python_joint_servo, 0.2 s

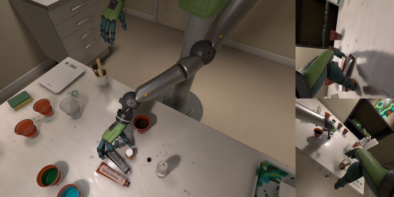R joints 51 34 -47 121 43 -92 38, 501 -90 285, 0 0 -100, 92 40 0, 96, tips 15 -12 123, 21 106 124, 4 106 125, -13 107 122, -28 104 102. L joints 54 7 -45 28 -3 -36 13, 784 252 35, 20 51 -84, -96 28 -5, 96, tips 15 12 123, 24 -105 124, 6 -106 125, -10 -40 66, -21 -39 60. Camera 828 503 699, -38 -45 -81, -76 65 0
right.servo_j([0.883, 0.592, -0.820, 2.109, 0.757, -1.604, 0.663])
right.gripper.move(0.096)
right.move_thumb(0.015, -0.012, 0.123)
right.move_index(0.021, 0.106, 0.124)
right.move_middle(0.004, 0.106, 0.125)
right.move_ring(-0.013, 0.107, 0.122)
right.move_little(-0.028, 0.104, 0.102)
left.servo_j([0.939, 0.122, -0.777, 0.488, -0.047, -0.628, 0.223])
left.gripper.move(0.096)
left.move_thumb(0.015, 0.012, 0.123)
left.move_index(0.024, -0.105, 0.124)
left.move_middle(0.006, -0.106, 0.125)
left.move_ring(-0.010, -0.040, 0.066)
left.move_little(-0.021, -0.039, 0.060)

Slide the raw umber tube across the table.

left.servo_j([0.970, 0.060, -0.812, 0.319, -0.153, -0.524, 0.310])
left.move_middle(0.005, -0.106, 0.125)
